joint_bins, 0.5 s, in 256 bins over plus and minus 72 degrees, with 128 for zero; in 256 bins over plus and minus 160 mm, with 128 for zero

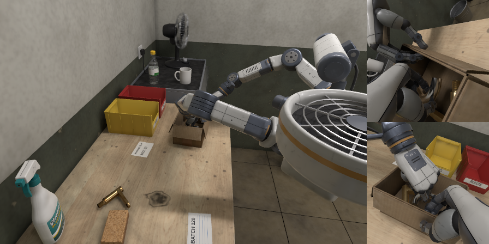R joints 119 3 -146 73 -164 -28 -40, 511 85 994, -24 30 -92, 72 69 4, 7, tips 15 37 123, 20 59 125, 5 59 125, -13 58 122, -27 58 109. L joints -64 138 40 84 152 -30 -80, 542 169 954, 28 5 -96, -27 96 -3, 7, tips 14 -32 123, 16 -62 124, 7 -46 62, -11 -43 55, -22 -42 51. Torso joints 573. Camera -211 789 1587, 67 -52 -53, -60 -80 2

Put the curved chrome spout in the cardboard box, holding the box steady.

128 128 128 128 128 128 128 0 128 128 128 128 128 128 128 128 128 128 128 128 128 128 128 123 127 131 127 124 130 129 0 128 128 128 128 128 128 128 128 128 128 128 128 128 128 128 129
